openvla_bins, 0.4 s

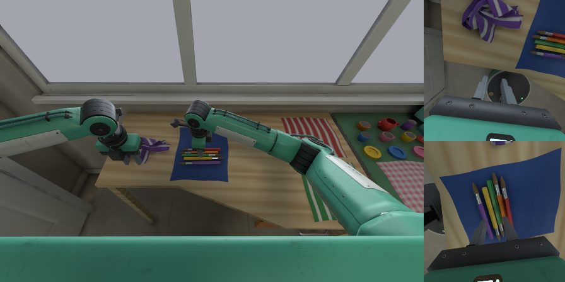R -46 38 714, -1 59 81, 6 -81 59, 37. L -269 68 575, 0 59 80, 100 -1 0, 30. Base. Head 0 52. Camera 1396, 0 -61 -79

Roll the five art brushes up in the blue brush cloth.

137 137 120 139 141 158 80 138 134 133 141 128 128 70 128 128 128 128 128
